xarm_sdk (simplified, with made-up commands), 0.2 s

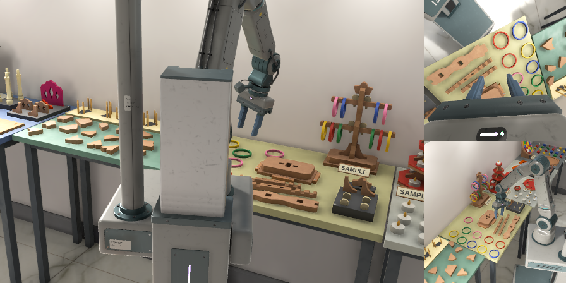R 396 -111 202, 5 18 -98, 64 75 17, 51. Base. Camera -1018 -86 692, 93 6 -36, 8 -100 4
arm.set_servo_cartesian([395.9, -111.1, 201.9, 170.1, -4.6, 140.0])
arm.set_gripper_position(390)
base.move(0.0, 0.0, 0.0)

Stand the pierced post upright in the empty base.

arm.set_servo_cartesian([376.2, -134.0, 180.7, 169.2, -7.6, 131.1])
